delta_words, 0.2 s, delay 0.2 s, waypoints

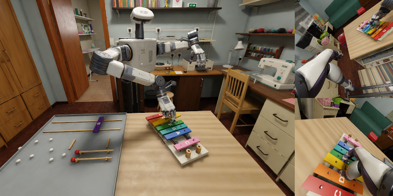R 132 462 653, 10 99 7, 40 3 -92, 25, tips 15 26 124, 23 66 125, 6 67 125, -10 43 56, -22 42 51. L 360 224 1016, 0 100 0, -26 0 96, 96, tips 15 12 123, 21 -106 124, 4 -106 125, -13 -107 122, -28 -104 102. Base. Camera 533, 0 45 89, 100 1 0

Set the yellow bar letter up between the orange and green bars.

R down 5 close 14t501512497i499493498m499495498r500499500l500500500 L right 0 ccw 1 B500499500
